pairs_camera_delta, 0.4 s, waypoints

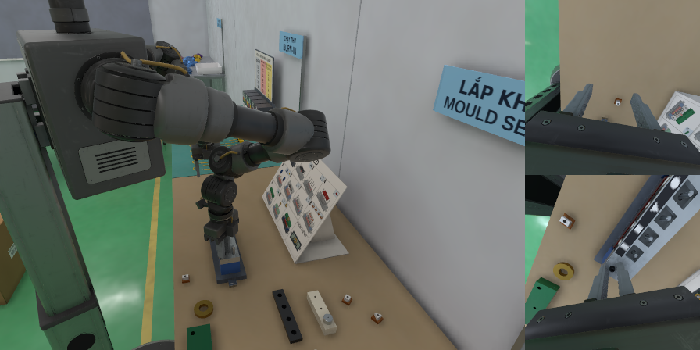R -114 225 943, 0 89 47, 45 -42 79, 17. L -217 -9 1280, 0 89 46, 97 -12 22, 68. Base. Camera 728, 0 -89 -46

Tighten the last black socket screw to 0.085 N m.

R: position x=+0 y=+0 z=+0 rotation rx=+0.0 ry=-22.3 rz=-11.6 grip=-17 | L: position x=+0 y=+0 z=+0 rotation rx=+0.1 ry=+0.1 rz=+0.0 | base forward=+0 left=+0 turn_left=+0.0
